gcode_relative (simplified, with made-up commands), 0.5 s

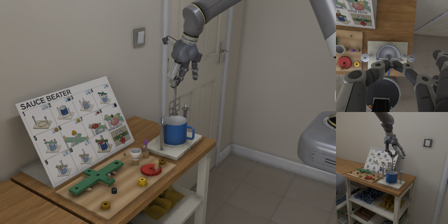R 685 12 278, 31 -5 -95, 8 -99 7, 1, tips 0 -14 175, 30 94 176, 0 11 178, -30 107 171. Camera -42 1059 669, 54 -75 -38, -80 -60 3

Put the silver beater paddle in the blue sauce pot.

G91 G1 X-0.5 Y-1.1 Z-8.1 A0.0 B0.0 C0.0 S0.0
